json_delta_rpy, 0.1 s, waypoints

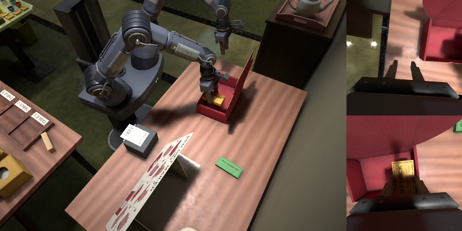R 511 35 115, 24 -3 -97, -10 -99 1, 55. L 465 319 162, 17 -1 -98, -5 -100 0, 36. Base. Camera 688 -623 955, -30 47 -83, 89 45 -7

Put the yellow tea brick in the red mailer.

{"right": {"position": {"x": 15.9, "y": 19.3, "z": -0.9}, "rotation": {"roll": 0.4, "pitch": -0.2, "yaw": 3.0}, "grip": 0.47}, "left": {"position": {"x": 0.0, "y": -0.7, "z": 0.2}, "rotation": {"roll": 0.0, "pitch": -0.5, "yaw": 0.0}}, "base": {"forward": -0.1, "left": 0.1, "turn_left": 0.0}}
